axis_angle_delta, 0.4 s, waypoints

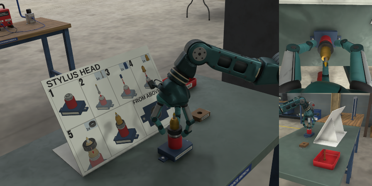R 475 402 947, 0 0 -100, -52 -85 0, 57, tips 0 -37 152, 32 18 152, -32 19 152. Camera -39 997 1448, 67 -60 -43, -69 -72 -8

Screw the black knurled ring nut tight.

position: 0.0 -0.1 -0.1; rotation: -0.02 0.00 1.00 35.0; gripper: 5.8; thumb: 0.0 0.0 0.0; index: 0.0 0.0 0.0; middle: 0.0 0.0 0.0
